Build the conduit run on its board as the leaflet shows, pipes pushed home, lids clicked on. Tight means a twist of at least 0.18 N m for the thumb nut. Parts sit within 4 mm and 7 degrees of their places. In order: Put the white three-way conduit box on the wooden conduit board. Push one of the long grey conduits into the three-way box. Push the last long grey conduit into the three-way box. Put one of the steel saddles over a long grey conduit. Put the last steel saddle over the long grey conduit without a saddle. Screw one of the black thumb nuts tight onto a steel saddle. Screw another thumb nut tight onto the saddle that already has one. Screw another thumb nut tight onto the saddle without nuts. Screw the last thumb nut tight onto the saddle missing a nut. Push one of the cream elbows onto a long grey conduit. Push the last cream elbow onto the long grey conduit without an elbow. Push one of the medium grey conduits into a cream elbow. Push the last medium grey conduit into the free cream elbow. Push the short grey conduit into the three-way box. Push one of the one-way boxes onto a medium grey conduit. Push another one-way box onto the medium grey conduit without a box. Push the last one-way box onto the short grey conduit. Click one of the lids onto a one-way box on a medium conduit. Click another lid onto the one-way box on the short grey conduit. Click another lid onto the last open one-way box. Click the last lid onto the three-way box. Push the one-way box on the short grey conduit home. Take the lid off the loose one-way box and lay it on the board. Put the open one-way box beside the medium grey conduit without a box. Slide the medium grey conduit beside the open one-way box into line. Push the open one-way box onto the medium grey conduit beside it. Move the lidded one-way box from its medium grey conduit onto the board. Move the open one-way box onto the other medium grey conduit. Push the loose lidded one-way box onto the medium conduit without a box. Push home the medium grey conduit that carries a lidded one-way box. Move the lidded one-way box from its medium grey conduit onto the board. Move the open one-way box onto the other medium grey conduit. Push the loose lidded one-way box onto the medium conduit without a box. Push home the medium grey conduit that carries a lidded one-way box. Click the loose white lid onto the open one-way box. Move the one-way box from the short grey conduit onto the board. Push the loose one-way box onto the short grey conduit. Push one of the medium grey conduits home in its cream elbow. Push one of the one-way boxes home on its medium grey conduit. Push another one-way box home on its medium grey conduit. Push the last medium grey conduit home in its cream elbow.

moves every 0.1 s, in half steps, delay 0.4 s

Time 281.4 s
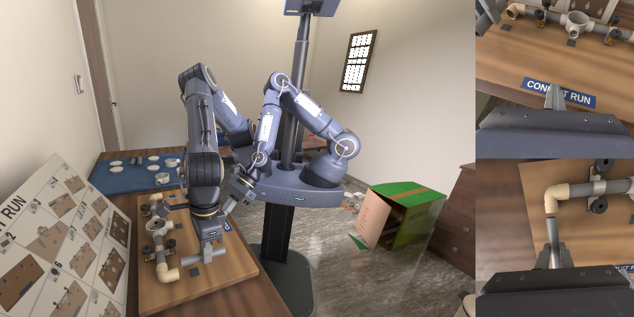C521 R486608349500600500459500591019e472510415 L491615400444573461442499582000e541512470

hold
R504510497500506500500
R505522496500510500500
R500526496500508500500
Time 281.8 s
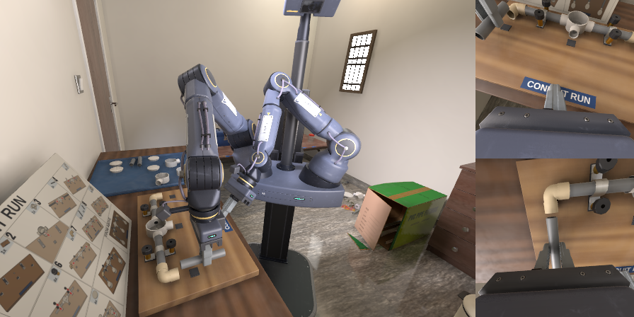C521 R485609349500600500460500591019e472510415 L491615400444573461442499582000e541512470

R493522496
R489514494
R489504492499504502500
R491498491499506502500
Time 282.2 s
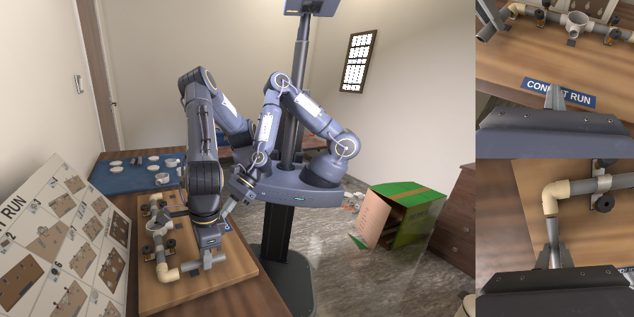C521 R485613349500600501464499593019e473512413 L491615400444573461442499582000e541512470

R494498490500508500500
R494498490500508500500
R494498490499508502500
R491500488499508502500
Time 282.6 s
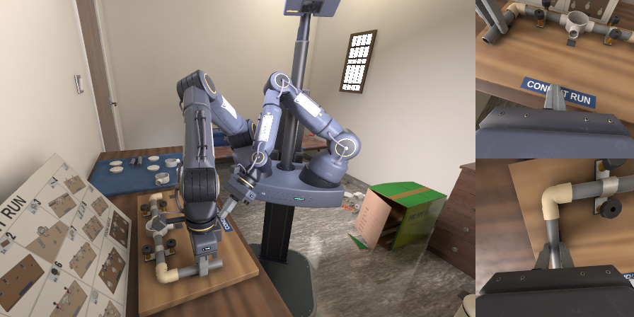C521 R483615347500600500466500594019e472514412 L491615400444573461442499582000e541512470

R489500487499506502500
R479500489499504502500
R470500488
R467500489496500503500
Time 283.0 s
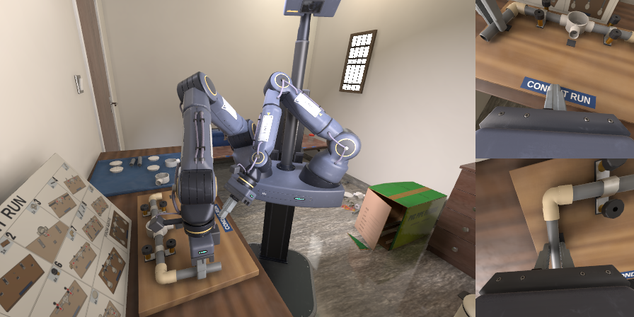C521 R483615345501600501472499596019e473515410 L491615400444573461442499582000e541512470

R467502489
R471502491
R475502491
hold
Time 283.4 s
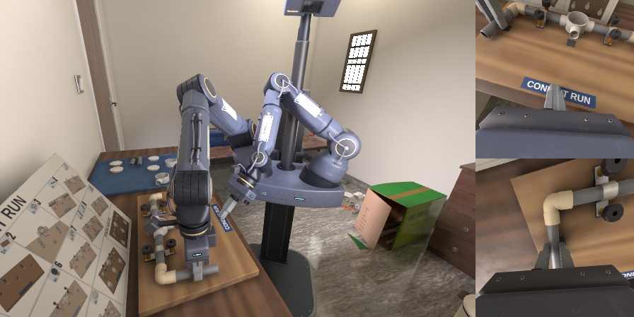C521 R480614344501600501474499597019e472517410 L491615400444573461442499582000e541512470

hold
R481502497497496505500
R485502503497492505500
R490500506498490504500
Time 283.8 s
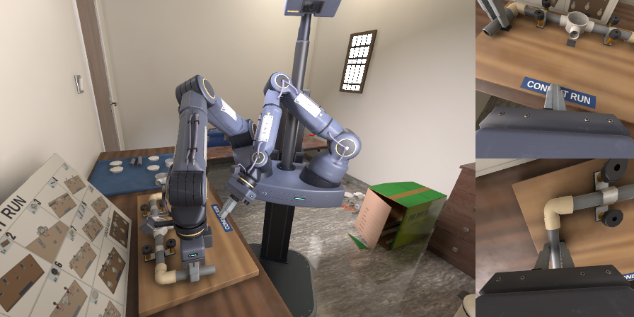C521 R480614343502600501474499597019e471517410 L491615400444573461442499582000e540512470

R496500512498490504500
R501500514499488502500
R505500516501488503500
R508498515502492501500
R509498512502494501500
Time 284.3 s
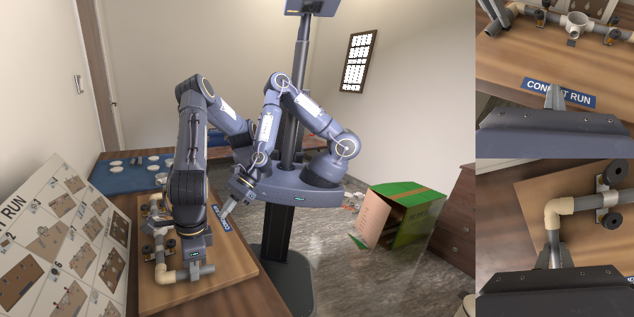C521 R479615344501600500467501595019e471516411 L491615400444573461442499582000e541512470

R507498508500496500500
R506498506
R506498506
hold
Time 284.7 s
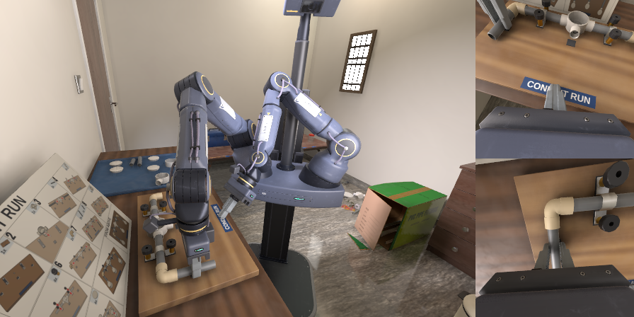C521 R480615347500600500461500592019e470515412 L491615400444573461442499582000e541512470

hold
hold
hold
R504498502500500500500
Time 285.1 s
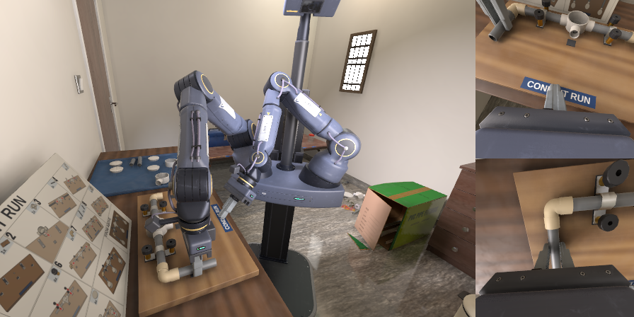C521 R480615347500600500460500591019e470514413 L491615400444573461442499582000e541512470

R502498501500500500510
R502498501500500500507
hold
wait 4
Le496494466
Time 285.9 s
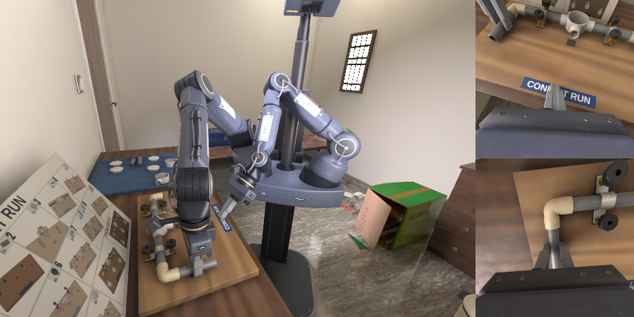C521 R480615347500600500460500591026e470514413 L491615400444573461442499582000e541512470

Le499486452
Le500486450
R502496501 L517532507e501490453
R502474501 L513516505504500493500
R501446503 L508498502503500495500
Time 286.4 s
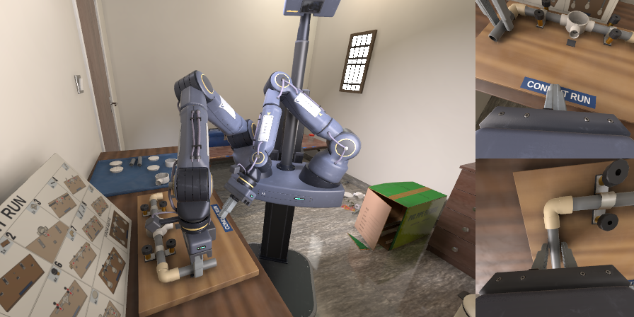C521 R480615347500600500460500591026e470514413 L491615400444573461442499582000e541509467

R494434515499504502500 L504474502501500498500
R483438532500510500500 L499448502498500504500
R465464556500518500500 L505442507
R446488578500524500500 L511446508
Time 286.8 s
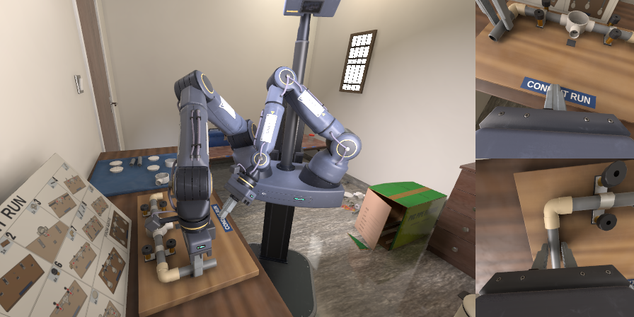C521 R480609347500600500460500591026e470512415 L492615400445574461442500582000e543506463

R440498590500528500500 L511460508
R440498590500528500500 L508476507e525478488
R441500588502528501500 L506488506e515486490
R438500589502530501500 L505494503e507492490
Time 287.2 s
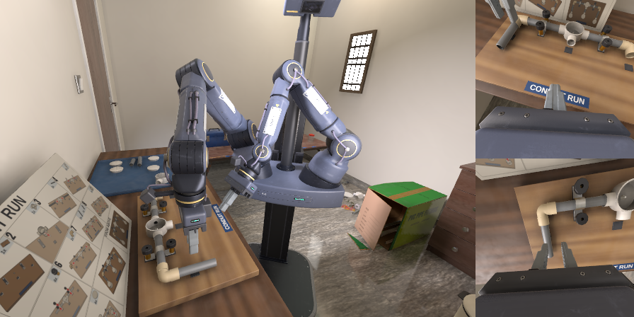C521 R474601356499600499469501595026e468503426 L492605401444573461442499582000e552497462

R440500590500530500500 Le503498495
R439500592500530500500 L502498501
R439500592500528500500
R440498590500528500500
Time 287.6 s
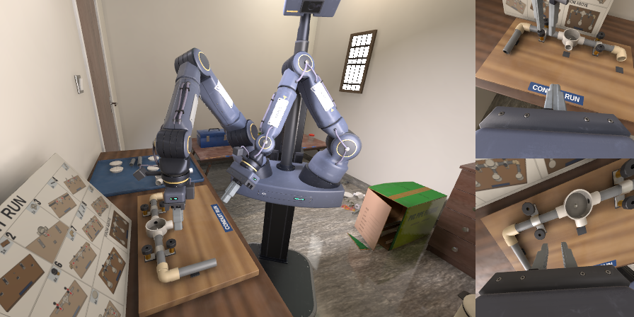C521 R459601378499600500493500600026e465495441 L493600402444573461442499582000e556493460

R440498590502528501500
R440498590502528501500
R439498587500528500500
R441500588500528500500
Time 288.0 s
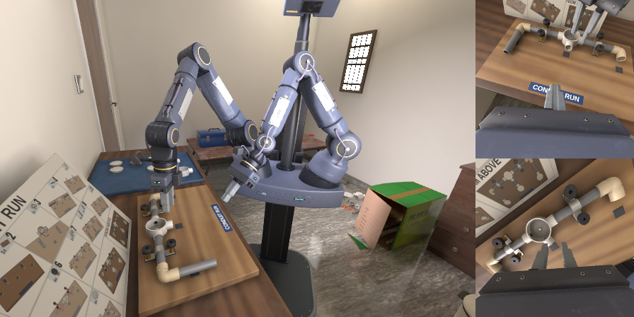C521 R448601395500600499512501599026e465491455 L493599402444573461442499582000e557493459

R441500588500528500500
R436498593500530500500
R437498591502530501500
R441498588502528501500
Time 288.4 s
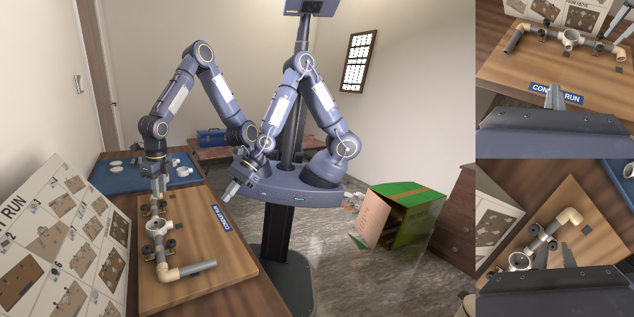C521 R433601417500600499535501594026e466488464 L493599402444573461442499582000e557493459

R440498590500528500500
R441498588500528500500
R441500588500528500500
R439500592502530501500
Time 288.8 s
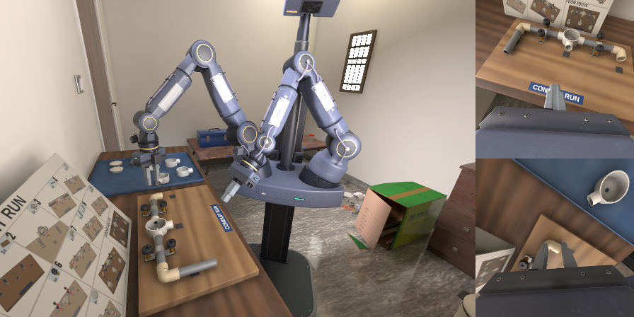C521 R419601437500600500556500583026e466488469 L493599402444573461442499582000e556493459

R439498592502530501500
R440498590500528500500
R437498591500528500500
R438498589500530500500
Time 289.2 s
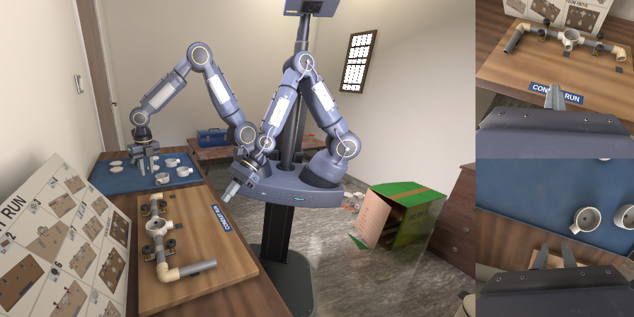C521 R408601454500600500570500571026e463490471 L493599402444573461442499582000e557493459

R442498587499528502500
R447500581501526503500
R459500562502520501500
R473498542500514500500
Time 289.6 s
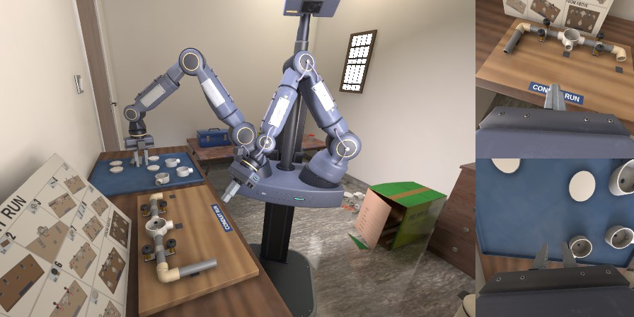C521 R394601474500600500584500554026e455495473 L493599402444573461442499582000e557493459

R485498524500508500500
R493498512
hold
R502498501
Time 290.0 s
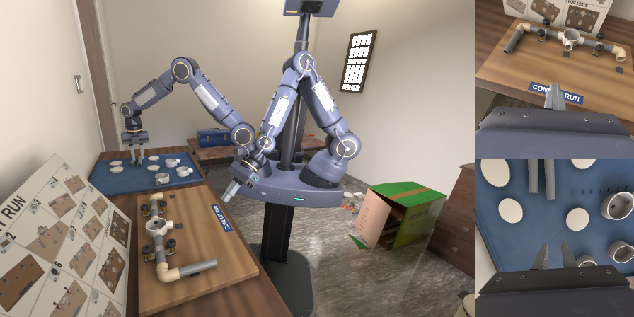C521 R384601490500600500592500539026e449501476 L493599402444573461442499582000e557493459

hold
R502498501
hold
hold
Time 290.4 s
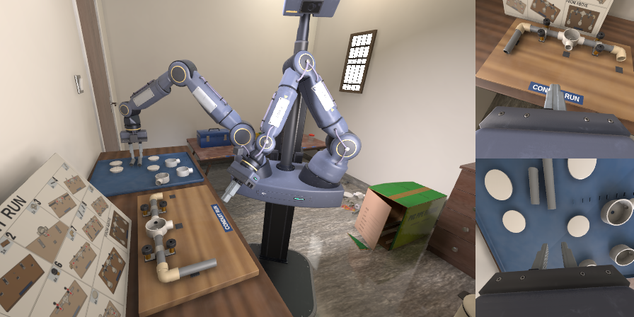C521 R382601492500600500593500537026e448502476 L493600402444573461442499582000e557493459

Le501496489
hold
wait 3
B497498500
B488491500
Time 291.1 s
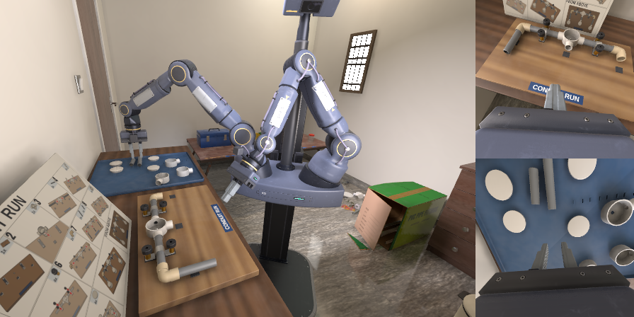C521 R382601492500600500593500537026e448502476 L493600402444573461442499582000e557493458

B476482499
B465474498
B460470498
B461470498
B467475498
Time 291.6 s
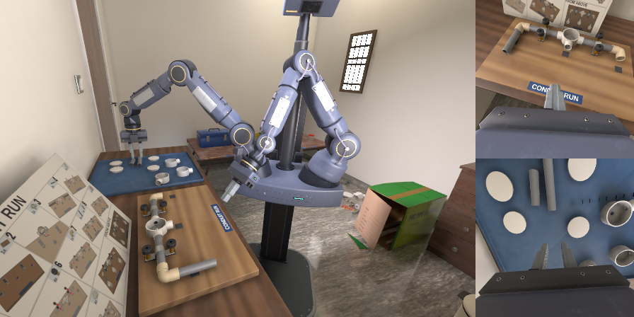C521 R380600498500600500593500537026e445502482 L491600407444573461442499582000e554493464

B478484499
B492494500
hold
hold
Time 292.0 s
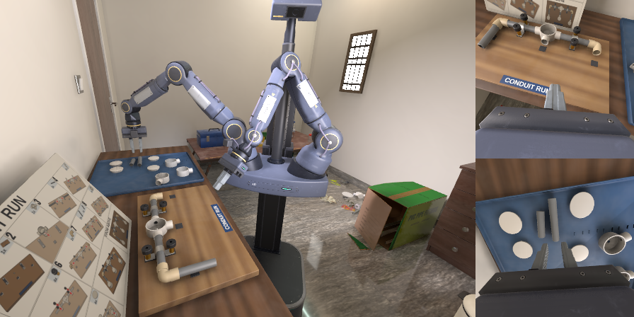C521 R371601519500600500593500536026e437502502 L481599427444573461443500582000e545493483

hold
hold
hold
hold
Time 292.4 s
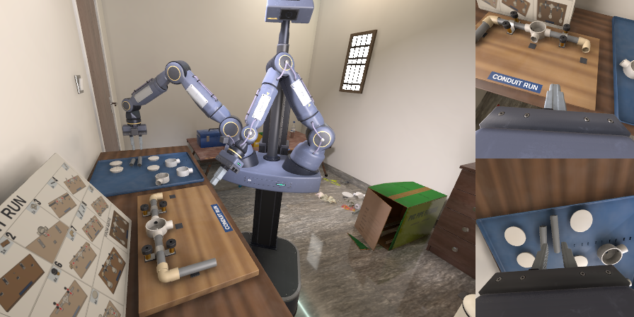C521 R370600520500600500593500536026e436502504 L481600429443573461443499582000e545493485

R503502499
R504528502
R507556504500498500500
R507568504
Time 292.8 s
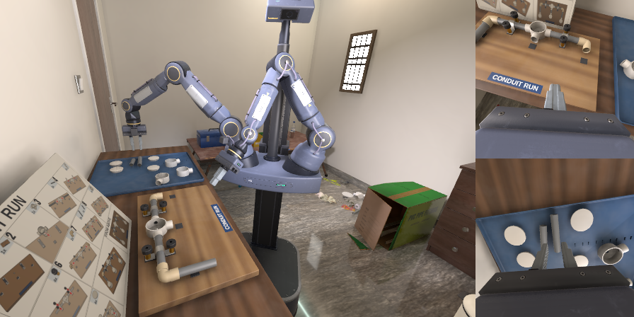C521 R370601521500600500593500536026e435502504 L480599429443573461443499582000e544493485

R505568503
R504548502
R502528501
R503512499
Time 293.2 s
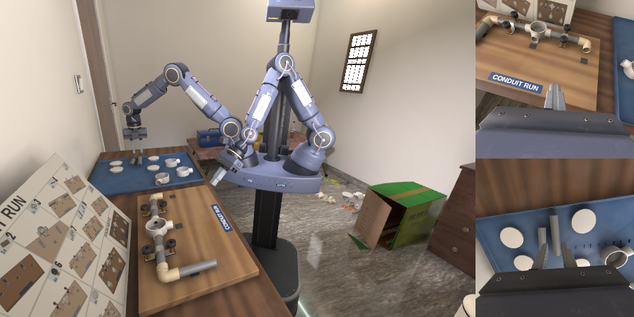C521 R371611521500600500593500537026e432506505 L480600429443573461443499582000e544493485

R503504499
hold
hold
R502498501500500500474
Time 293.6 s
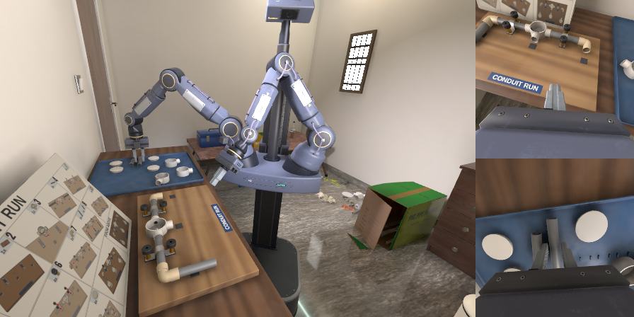C521 R371619521500600500593500537026e429510505 L480600429443573461443499582000e544493485

hold
hold
hold
hold
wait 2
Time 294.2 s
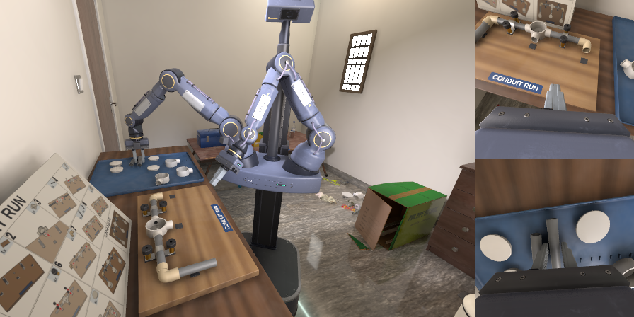C521 R371619521500600500593500537026e429510505 L480600429443573461443499582000e544493485

hold
R502470501 L513498475501500498500
R503440499 L529498447
R506416494499498502500 L543498421502498496500
R513414489500494500500 L548500412
R528438474500484500500 L542506414502500496500
